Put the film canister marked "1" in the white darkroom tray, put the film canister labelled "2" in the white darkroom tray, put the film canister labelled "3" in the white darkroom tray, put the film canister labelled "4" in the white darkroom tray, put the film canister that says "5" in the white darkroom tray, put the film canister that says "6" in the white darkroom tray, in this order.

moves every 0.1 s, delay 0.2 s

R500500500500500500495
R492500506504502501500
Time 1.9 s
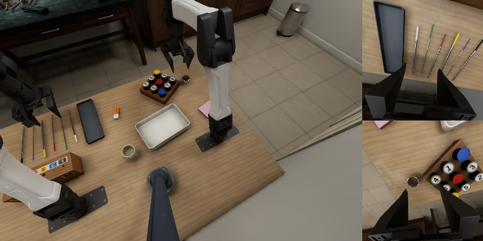C561 R499632389499600498412498452075 L370634320502600500412501453075

R480499514511506503495
R468499512518510506500
R457498503525513508495
R451498490529515510500
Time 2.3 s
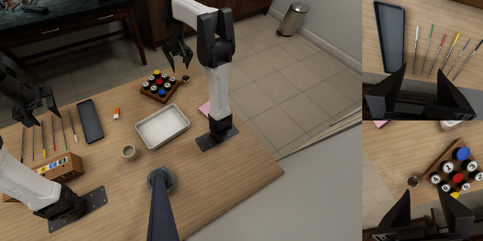C561 R498632390499600500412499453065 L370634320502600500412501453075

R451496482531516512495
R461497478530515511500
R477504475524512509495
R491508479518509506500
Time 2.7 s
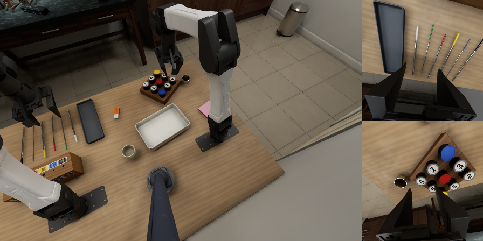C561 R486634384494598519409502460055 L370634320502600500412501453075

R498507488512507504496
hold
hold
R495497508
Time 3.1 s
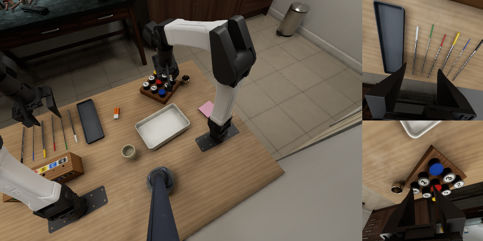C561 R484637375492595531406504465046 L370634320502600500412501453075

R493503509506503502500
R491511510
R491517511505503502500
R491524509
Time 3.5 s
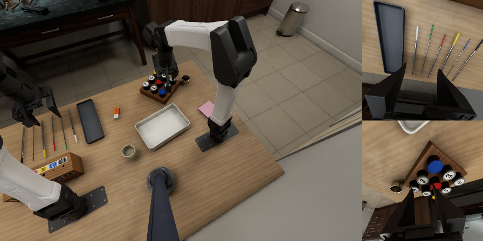C561 R483637377491593535406503467046 L370634320502600500412501453075

R494532505
R497536501501501499495
R501532498499501497500
R502524496498501497500
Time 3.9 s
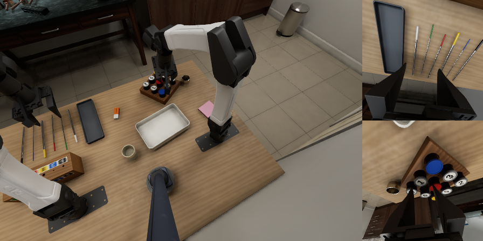C561 R481642379490592537405502468046 L370634320502600500412501453075

R501516498499501497495
hold
R501508499500501498495
hold
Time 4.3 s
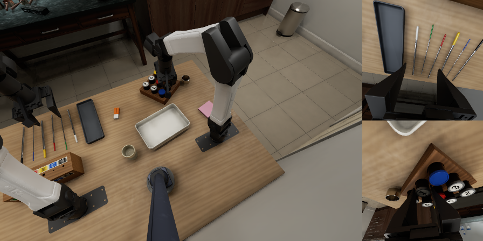C561 R482647378492593536405504468036 L370634320502600500412501453075

R501508499500501498495
hold
R501508499500501498495
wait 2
R505492495499501497500
R508475492498501496500
R509459492
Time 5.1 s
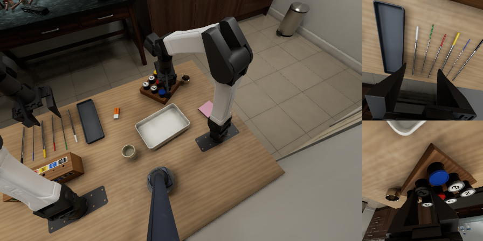C561 R482647378492593536405504468031 L370634320502600500412501453075

R508445492499500497500
R506442486500498499500
R502448478502496500500
R499464461501493499500
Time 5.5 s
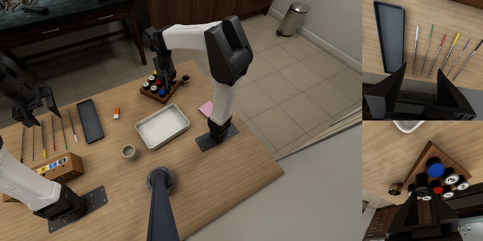C561 R482639378493594535405504468031 L370634320502600500412501453075

R496481446500491498500
R494492435500490497500
R494500429500490497500
R497502426500490497500
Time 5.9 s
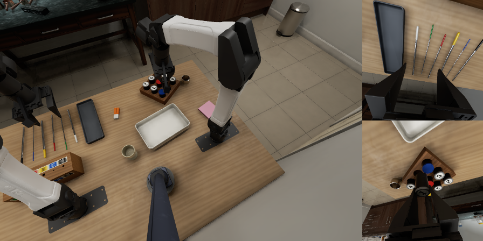C561 R479629369488593535408503461031 L370634320502600500412501453075

R497501428501491498500
R495499430501491499500
R493498432502492500500
R488498432502492501500
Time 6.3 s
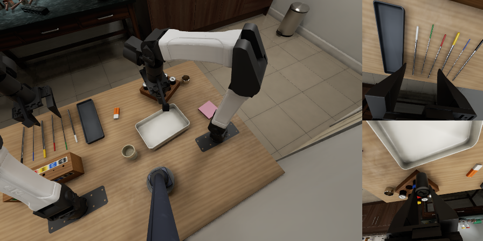C561 R475630347484593532415504447031 L370634320502600500412501453075

R484500433502491502500
R481501437501491504500
R480504443501491505500
R487511457501493502500
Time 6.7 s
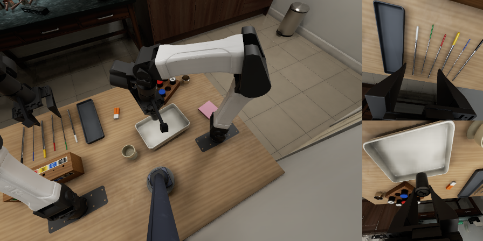C561 R470629326478593530424503435031 L370634320502600500412501453075

R494516471502494499500
R497515485
hold
hold
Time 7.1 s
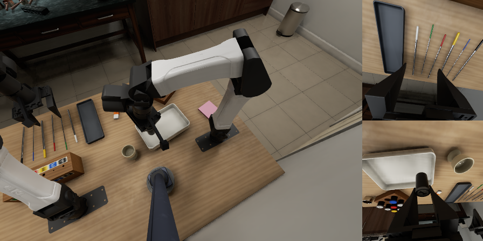C561 R468631312474593526432502427031 L370634320502600500412501453075

hold
R484517501501501505500
R473528502501501509500
R473541503
